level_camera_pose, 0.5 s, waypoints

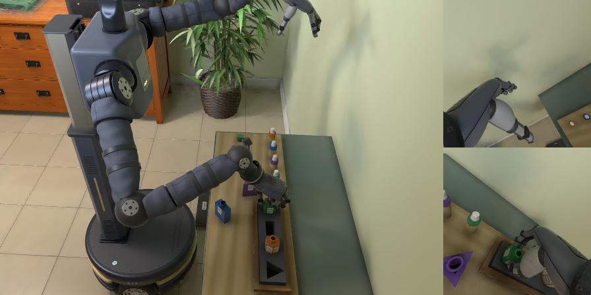R 166 900 759, 1 100 1, 100 0 -8, 33, tips 15 22 124, 24 70 125, 6 71 125, -10 43 56, -22 42 51. L 257 534 1175, 0 100 0, -100 0 3, 96, tips 15 12 123, 21 -106 124, 4 -106 125, -13 -107 122, -28 -104 102. Base. Camera 985, 1 66 75, 100 -2 0
R542725440501600501600500492033t500500500i500500500m500500500r500500500l500500500 L564634544500600500400500503096t500500500i500500500m500500500r500500500l500500500 B500500500

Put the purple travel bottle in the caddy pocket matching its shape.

R538716446501600501599499484047t500494500i500507500m500507500r500497508l500498505
